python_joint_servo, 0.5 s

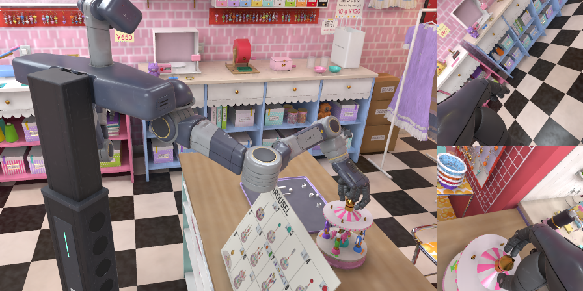R joints 91 82 -85 76 44 -90 84, 340 -685 203, 0 0 -100, -20 -98 0, 35, tips 15 22 124, 24 72 125, 6 72 126, -10 40 66, -21 39 59. L joints 21 27 11 122 1 -112 -9, 411 368 219, 0 0 -100, -92 -39 1, 96, tips 15 12 123, 21 -106 124, 4 -106 125, -13 -107 122, -28 -104 102. Torso joints 617. Base. Camera -703 -842 858, 77 47 -44, 53 -85 3
right.servo_j([1.592, 1.424, -1.475, 1.321, 0.764, -1.571, 1.474])
right.gripper.move(0.035)
right.move_thumb(0.015, 0.022, 0.124)
right.move_index(0.024, 0.072, 0.125)
right.move_middle(0.006, 0.072, 0.126)
right.move_ring(-0.010, 0.040, 0.066)
right.move_little(-0.021, 0.039, 0.059)
left.servo_j([0.366, 0.469, 0.193, 2.134, 0.014, -1.961, -0.152])
left.gripper.move(0.096)
left.move_thumb(0.015, 0.012, 0.123)
left.move_index(0.021, -0.106, 0.124)
left.move_middle(0.004, -0.106, 0.125)
left.move_ring(-0.013, -0.107, 0.122)
left.move_little(-0.028, -0.104, 0.102)
torso.move(0.617)
base.move(0.000, 0.000, 0.000)

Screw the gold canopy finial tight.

right.servo_j([1.857, 1.409, -1.465, 1.389, 1.151, -1.041, 0.409])
right.move_index(0.024, 0.071, 0.125)
right.move_middle(0.006, 0.073, 0.126)
left.servo_j([0.365, 0.472, 0.191, 2.132, 0.013, -1.963, -0.151])
torso.move(0.616)
